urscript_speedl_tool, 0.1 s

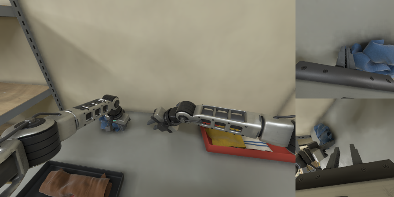R 23 418 441, -52 72 46, 75 64 -15, 29. L -137 497 502, 11 96 25, -92 0 40, 2. Base. Head -6 32. Camera 513, 0 52 85, 100 0 0

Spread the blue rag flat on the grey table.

speedl(in_tool([0.000, 0.000, 0.000, 0.00, 0.00, 0.00]), a=5) # right
rq_move(188) # right
speedl(in_tool([0.000, 0.009, 0.000, 0.00, 0.00, 0.00]), a=5) # left
rq_move(255) # left
set_base([0.000, 0.000, 0.00])
set_head([0.00, 0.00])
